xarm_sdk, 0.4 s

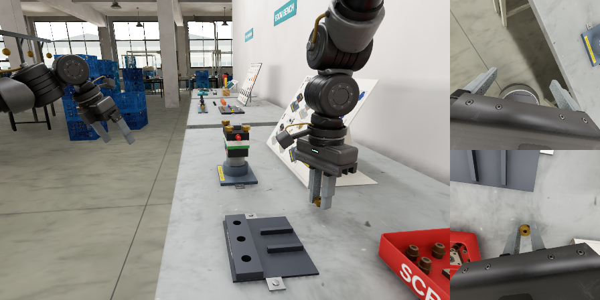R 497 -396 41, 1 0 -100, 50 87 0, 20. L 426 156 112, 40 -11 -91, -3 -99 11, 110. Base. Camera -7 -512 298, 79 54 -29, 56 -83 -2
right.set_servo_cartesian([496.7, -395.9, 41.5, 179.8, 0.3, 150.2])
right.set_gripper_position(158)
left.set_servo_cartesian([426.2, 156.4, 111.5, 172.9, -23.8, 1.3])
left.set_gripper_position(850)
base.move(0.0, 0.0, 0.0)

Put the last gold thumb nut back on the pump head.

right.set_servo_cartesian([544.3, -309.2, 108.8, 179.9, 0.0, 200.6])
right.set_gripper_position(0)
left.set_servo_cartesian([426.4, 157.4, 111.2, 172.9, -23.8, 1.4])
base.move(-0.2, 0.0, 0.0)
